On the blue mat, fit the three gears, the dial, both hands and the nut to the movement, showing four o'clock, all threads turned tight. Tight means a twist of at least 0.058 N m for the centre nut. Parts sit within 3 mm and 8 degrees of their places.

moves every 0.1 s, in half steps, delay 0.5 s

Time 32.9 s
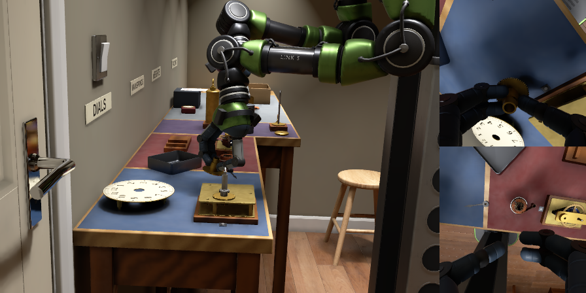C513 R515551574504600504479497598016t500483630i512516631m488516631e593505608 L502570511466593511575534443010t500514629i512487631m488486631e590506490

L508474465530400492500
L510476464529400491500
L508476461529400486500t500498500m500503498
L507476459529400482500
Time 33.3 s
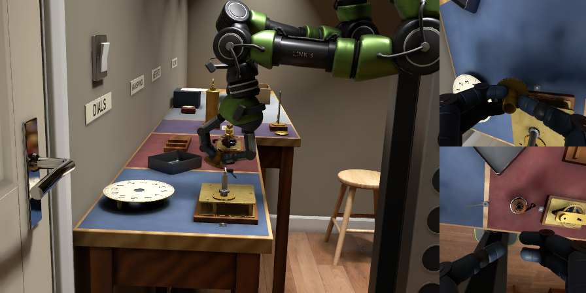C513 R515552575504600504479497598016t500483630i512516631m488516631e593505608 L503566506460591506591540496010t500514629i512487631m488486631e595505491

L507476455527402478500
L507480450525402473500
L507488446522406467500
L506506453518418463500
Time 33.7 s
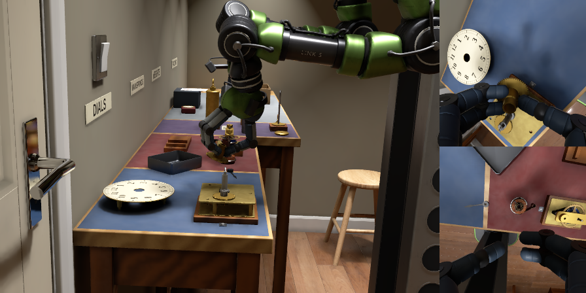C513 R515551574504600504479497598016t500483630i512516631m488516631e593505608 L504561499465593498572529563011t500514629i512487631m488486631e597505494

L506524466513436463500
L504524480508460474500
hold
hold
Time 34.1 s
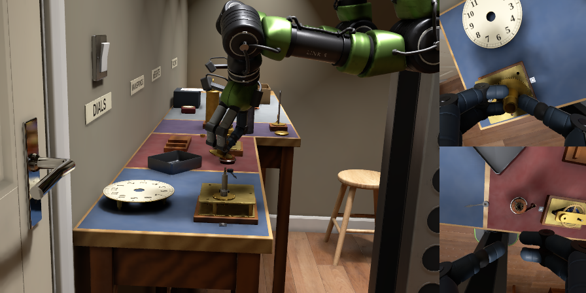C513 R515551575504600504479497598016t500483630i512516631m488516631e593505608 L506558492479598496533511594011t500514630i512487631m488486631e594505497

L503500501
hold
hold
L501498502496500497500
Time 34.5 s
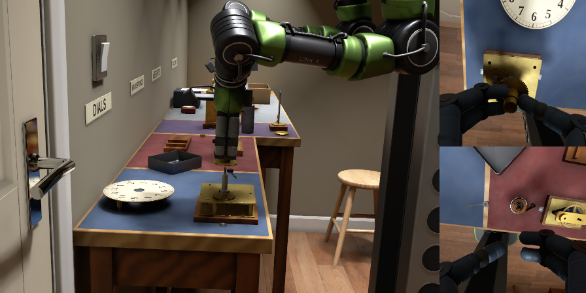C513 R515552574504600504479497598016t500483630i512516631m488516631e593505608 L507561486500600500497500600011t500514630i512487631m488486631e589506497

L502500504494500496500
L502504504
L504508503
L503510501
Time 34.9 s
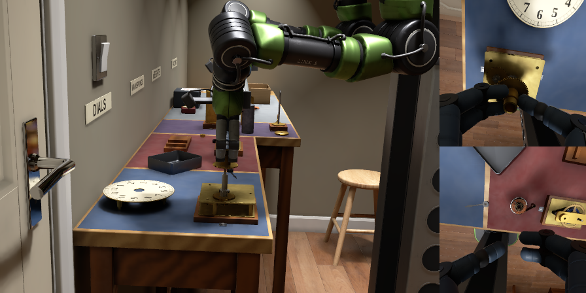C513 R515551575504600504479497598016t500483630i512516631m488516631e593505608 L507561486500600500497500600011t500514630i512487631m488486631e589506497

L503512501
L502512499
L502512499500498500500
L502512499500486500500
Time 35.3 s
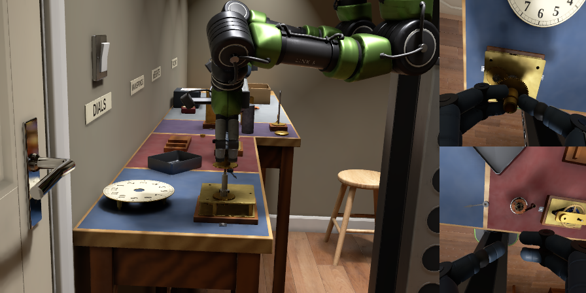C513 R515552574504600504479497598016t500483630i512516631m488516631e593505608 L507562486502600497497503600011t500514630i512487631m488486631e589506496

L501512502500472500500
L503512501500462500500
L503512501498458501500
L502512499498456501500
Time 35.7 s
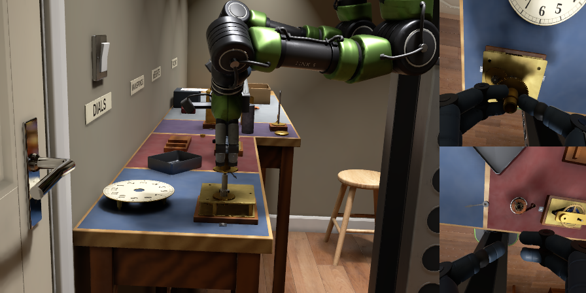C513 R515552574504600504479497598016t500483630i512516631m488516631e593505608 L507564486502600497497503600011t500514630i512487631m488486631e589506496

L501512502500456500500
L501512502501456502500
L500512500501458502500
L502512499499458503500
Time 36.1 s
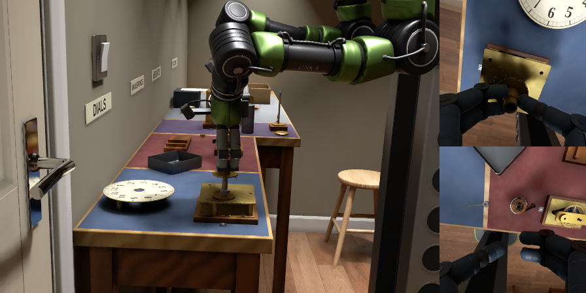C513 R515552574504600504479497598016t500483630i512516631m488516631e593505608 L507567486502600498480503598011t500514630i512487631m488486631e591506497

L502512499500458500500
L503510501500456500500
L502508499500456500500
L502506499498454501500
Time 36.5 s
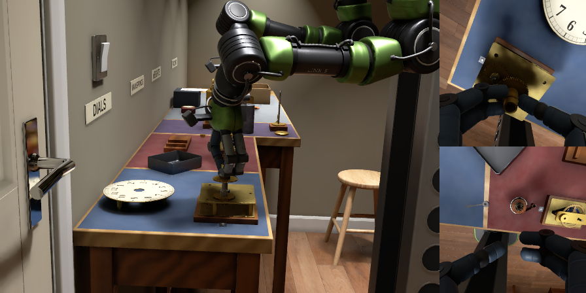C513 R515552574504600504479497598016t500483630i512516631m488516631e593505608 L506569486503600498455503589011t500514630i512486631m488486631e595505499

L500504500498454501500
L501504502498454501500
L500506500501456502500
L502510499501456502500
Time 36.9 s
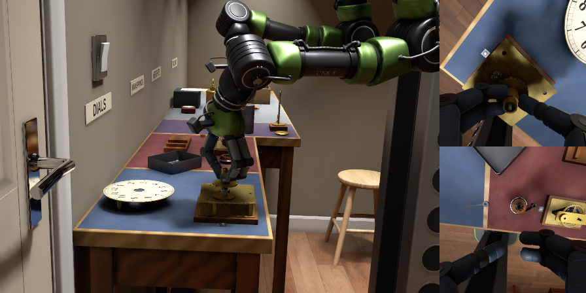C513 R515552575504600504479497598016t500483630i512516631m488516631e593505608 L506572486503600499431503572011t500514630i512486631m488486630e598504499

L502510499501458502500
L501508502500468500500
hold
hold
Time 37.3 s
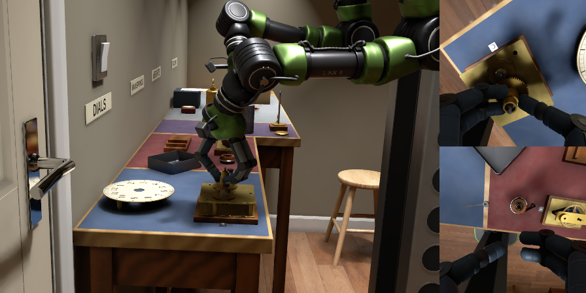C513 R515551574504600504479497598016t500483630i512516631m488516631e593505608 L506573486504600500413503550011t500514630i512486631m488486630e602504500

L503502501
hold
L500500500500500500500
hold
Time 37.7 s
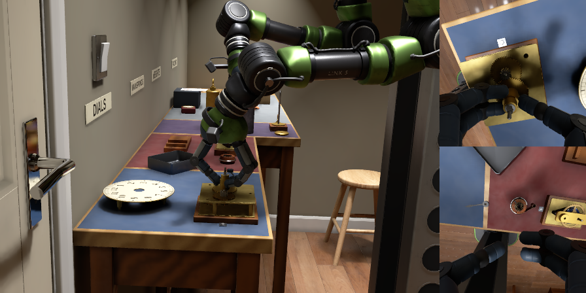C513 R515551575504600504479497598016t500483630i512516631m488516631e593505608 L506574486503600501405503532011t500514630i512486630m488486630e604503499

hold
hold
hold
hold
hold
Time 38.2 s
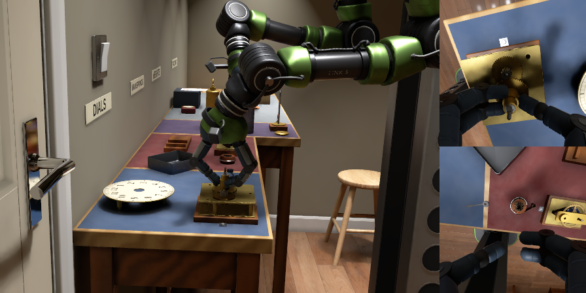C513 R515551575504600504479497598016t500483630i512516631m488516631e593505608 L506574486503600501405503530011t500514630i512487630m488486630e604503499

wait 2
R482500476500496500500t500492500i500508500m500508500 L503500501t500499499i500501500m500501499
R457502447500486500500t500484501i500516501m500517501 L503496501t500499500i500501500m500501500
R428506415501462502500t500477512i500523512m500524512 L503468501t500502500i500498500m500498500
R412508398498436505500t500479515i500518514m500518514 L495436498t500501500i500499500m500499500
R412510394494420520500 L455422488506496499500t500502500i500498500m500498500
R420510403488412535500t500494505i500507505m500506505 L408430475515490499500t500506500i500494500m500494500
R436510417490410545500t500498502i500504503 L367454464521486499500t500514500i500486500m500486500
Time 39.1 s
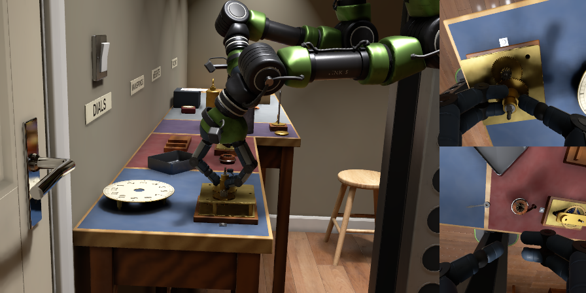C513 R511552569504600504474497597037t500472631i512526632m488527632e589506607 L506573486503600501405503531011t500515630i512486631m488486630e604503499

R448510432497408546500 L351478456522484500500t500521506i500479507m500478508
R458508445508404540500m500501501 L346502456522486500500t500522515i500475516m500479515
R465508455516402534500 L356520458521486501500t500515513
R463506455521404530500 L390538468519488502500
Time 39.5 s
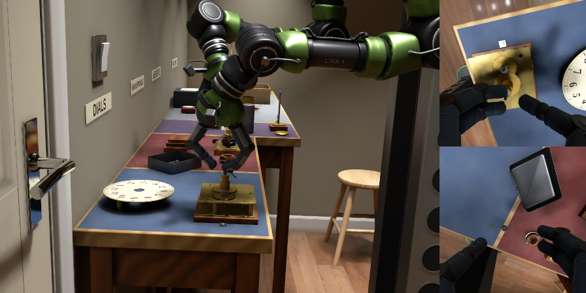C513 R497554553492600502438494578070t500455645i512542645m488542645e569507601 L499563484503600504404502529017t500517630i512484631m488484630e598505498

R463506455524404531500 L429548481514490502500t500504503m500495503
R465504459525404530500 L468540493
R472504465526402527500 Lt500502501
R480504472531402523500
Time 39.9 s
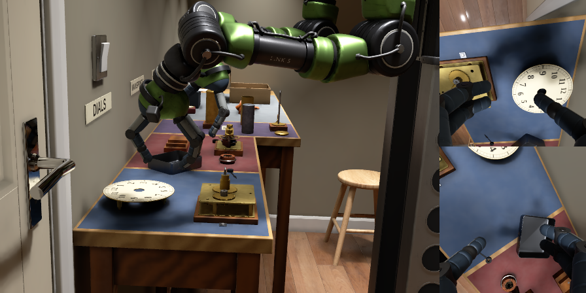C513 R488555542470595492409473532074t500454646i512545647m488545647e563506596 L473562477503598519402499520066t500542643i512457645m488460643e570506491

R488506479533402518500
R490506483536402516500
R487508482536402514500
R483508479536402511500
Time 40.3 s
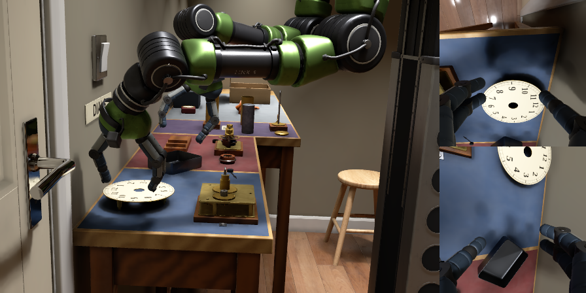C513 R481557534459590485414457473074t500454646i512545647m488545647e557504590 L463569474502597525401498516074t500546646i512455647m488455646e561505487

R479508475537404509500
R475508472542406504500 L503498501
R475508470546408498500
R474508468546406494500
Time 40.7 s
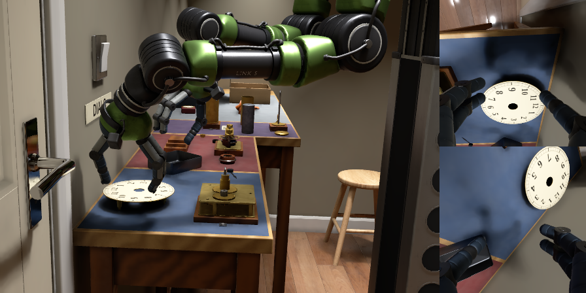C513 R478558530461590480451461422074t500454646i512545647m488545647e556503586 L463569475501597525401497516074t500546646i512455647m488455646e561505487

R471510467540406492500
R472512469529402495500
R475512472519400498500
R479512479507396501500
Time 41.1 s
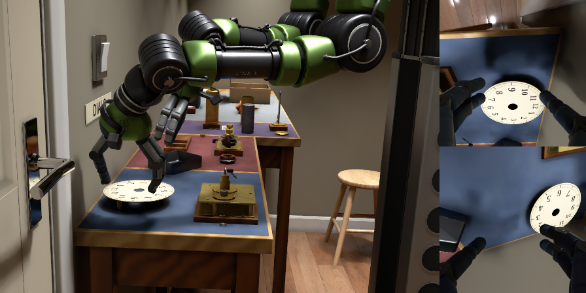C513 R474560525470594482506483402074t500454646i512545647m488545647e552501580 L463569474501597525401497516074t500546646i512455647m488455646e561505487

R482514480502396504500
R483516484497396504500
R483518484495398504500
R485524487493404503500
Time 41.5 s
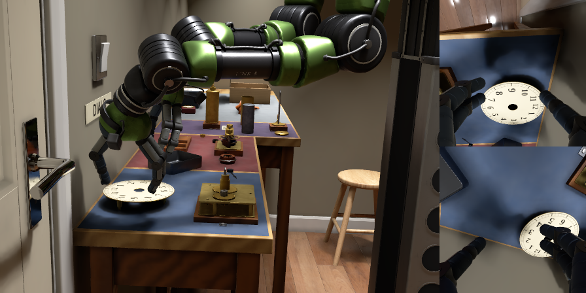C513 R468562519484598487566501425074t500454646i512545647m488545647e548498575 L463569474501597525401497516074t500546646i512455647m488455646e561505487

R489526492493416503500
R494518496495444503500
R500508500
hold
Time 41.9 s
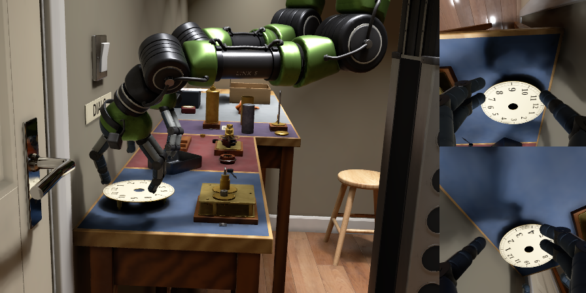C513 R465565515492598481596502471074t500454646i512545647m488545647e550500580 L463569475501597525401497516074t500546646i512455647m488455646e561505487

hold
hold
hold
hold
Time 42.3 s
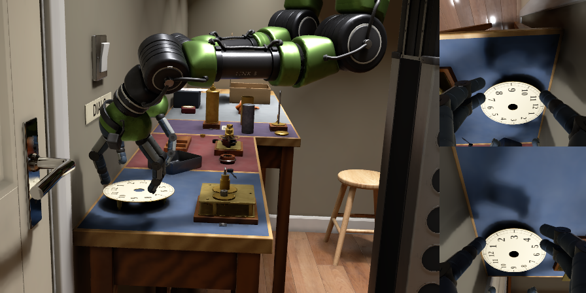C513 R464569514500597476599503510074t500454646i512545647m488545647e548501582 L463569474501597525401497516074t500546646i512455647m488455646e561505487

R502498504
hold
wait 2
R504510503 L504510503
R501524502 L504524503499498503500
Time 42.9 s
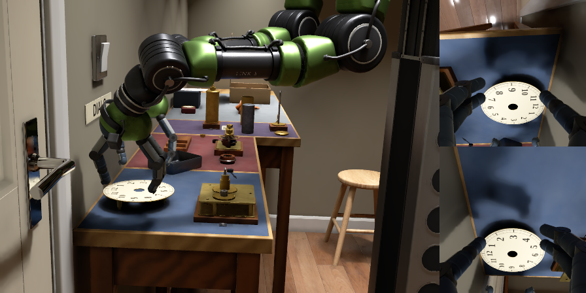C513 R464569514499597476599503510074t500454646i512545647m488545647e549501583 L463569474501597525401497516074t500546646i512455647m488455646e561505487

R501536502498498501500 L502538504
R500542500 L501544502
R503544501 L501544502500500500500
R502540499 L502540504
R503530492 L503528512
R501518484 L502518519
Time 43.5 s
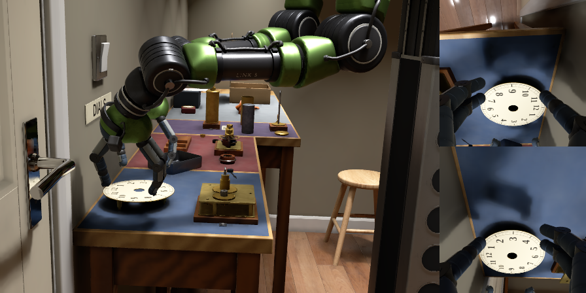C513 R464571514500597476599503510074t500454646i512545647m488545647e548500582 L463571474500597525401497515074t500546646i512455647m488455646e561505487

R502506481 L502506523
R503500483 L501502521
R502500490 L502498514
hold
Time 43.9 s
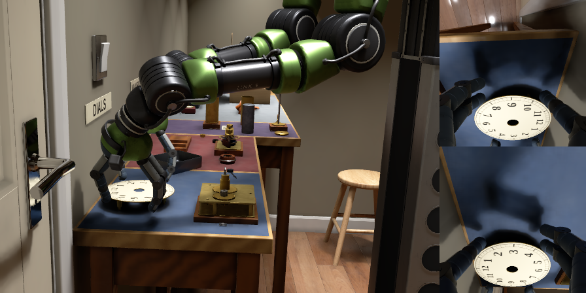C513 R464580514500597475599503511074t500454646i512545647m488545647e546500581 L463580475500597525401497515074t500546646i512455647m488455646e560505487

R501498497
R502496499
Lm500501501
R502494499 L502494504m500502501
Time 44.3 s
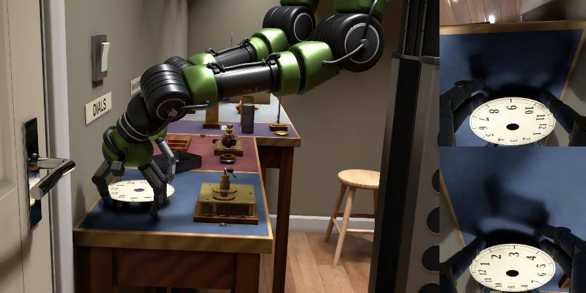C513 R464581511499597476599503511074t500454646i512545647m488545647e545498579 L463581478500597524401497515075t500546646i512455647m488454646e560505487

R502480499 L502480504
R506462499 L506464504
R521440497t500500499 L521444501m500503500
R539428493500500500500 L540430496
R561424489m500499499 L562424490t500500499m500503499
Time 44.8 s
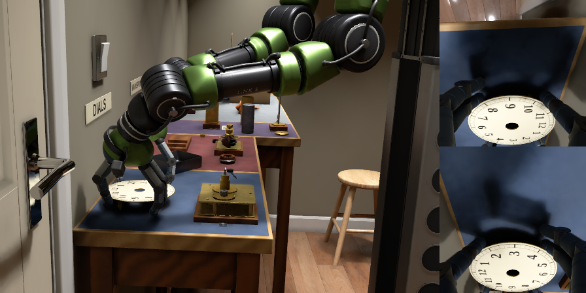C513 R464581510499597476599503511074t500454646i512545647m488546647e545498578 L463581478500597524401497515075t500546646i512455647m488454647e560505487

R579428484m500498499 L579426489
R591434481 L591434486
R597442480 L597442485
R601450479m500499500 L602452482
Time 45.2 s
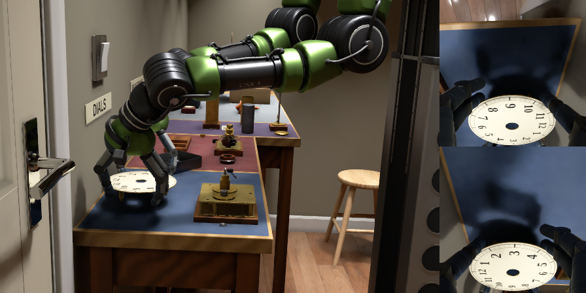C513 R466573510499597476599503511075t500453645i512545647m488546647e549500581 L466573478500597524401496515075t500546646i512455647m488454647e565506489

R605460479499500498500t500501501 L605462483m500502500
R607478478 L607478482t500500501
R606498480m500499501 L605498483
R585528484 L586528485t500499501
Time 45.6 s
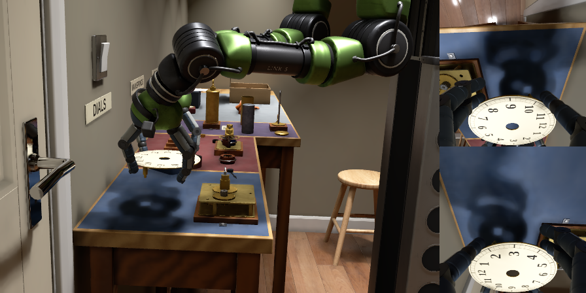C513 R481561507499597476599504510074t500453645i512545647m488545646e558504586 L480561475500597524401496515075t500547645i512455647m488455646e577507493

R559550489t500501500 L560550491
R532558493 L532558498
R514550498m500498500 L513552500
R504530498t500501500 L505532502
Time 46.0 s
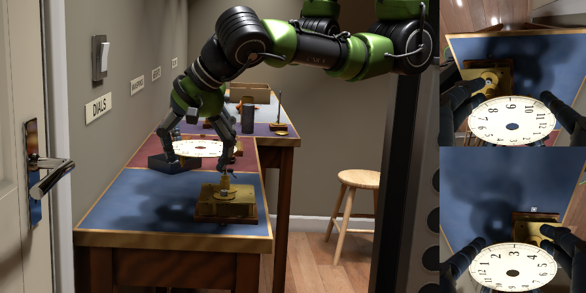C513 R499557503499597476599503510074t500453646i512545647m488545646e565505590 L498557471500597524401496515075t500547645i512455647m488455646e590506500

L502514504
R502500499 Lm500502501
hold
hold
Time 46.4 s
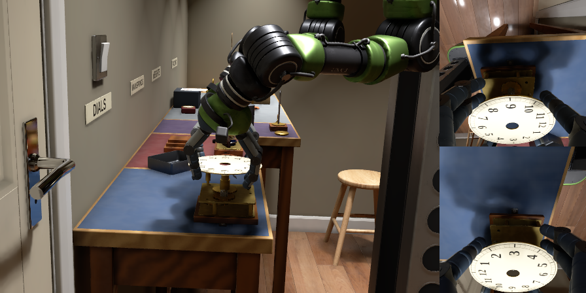C513 R506567502500597476599503510074t500454646i512545647m488545647e567506591 L506567470500597525401496515075t500546646i512455647m488455646e593505504

Rm500498500 Lt500499499
Li500501500m500501500
R502498499 L501498502
R502500499 L501500502500502500500m500500499
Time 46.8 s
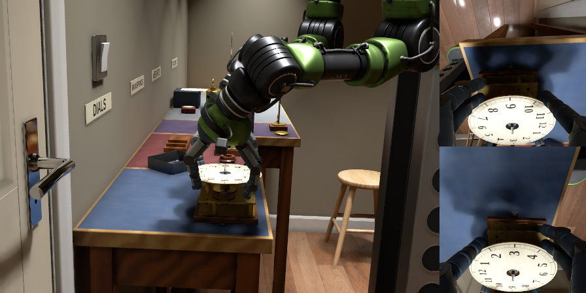C513 R506568502500597476599503510074t500454646i512545647m488545647e567506591 L506568470500597524401496515075t500546646i512455647m488455647e593505503

R502502499 L501504502t500500501
R502506499 L501506502
R502508499 L502508504m500501500
R502508499m500497499 L502508504
R502506499t500502499 L504508503
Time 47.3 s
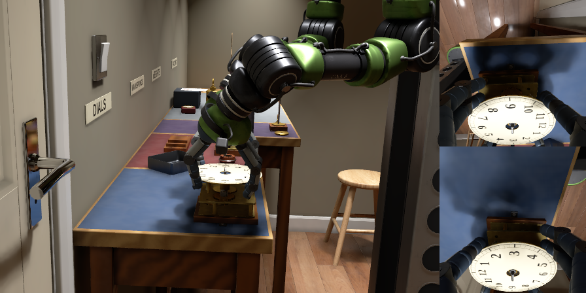C513 R506568502500597476599503510074t500454646i512545647m488545647e567506591 L505568470500597524401497515074t500546645i512455647m488454647e593505503

R502506499 L504508503
R503508501m500498500 L504510503
R501508502t500501500 L502510504
R501506502 L502508504
